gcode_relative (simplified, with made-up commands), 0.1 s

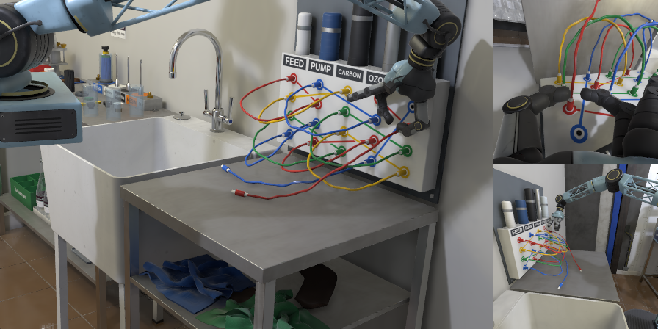R 928 -89 1069, 0 39 -92, -30 88 37, 15, tips 0 -21 157, 30 125 157, 0 18 160, -30 125 157. Base. Camera -33 -1335 1436, 40 87 -30, 91 -40 5

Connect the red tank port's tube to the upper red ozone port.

G91 G1 X-20.1 Y-5.9 Z6.8 A-1.4 B0.1 C0.2 S15.1
